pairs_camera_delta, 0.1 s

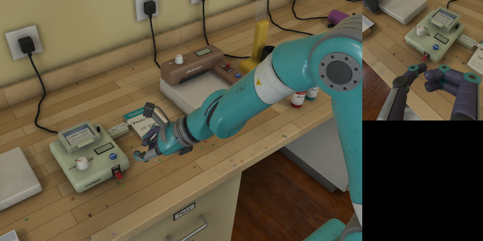R -91 70 807, -75 36 56, 24 -65 73, 0, tips 0 0 123, 10 9 91, -10 9 91. Camera 702, 0 -75 -66

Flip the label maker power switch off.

position x=+17 y=-13 z=-16 rotation rx=-0.1 ry=+0.0 rz=-0.2 thumb thumb_x=+0 thumb_y=+0 thumb_z=+0 index index_x=+0 index_y=+1 index_z=+0 middle middle_x=+0 middle_y=+0 middle_z=+0
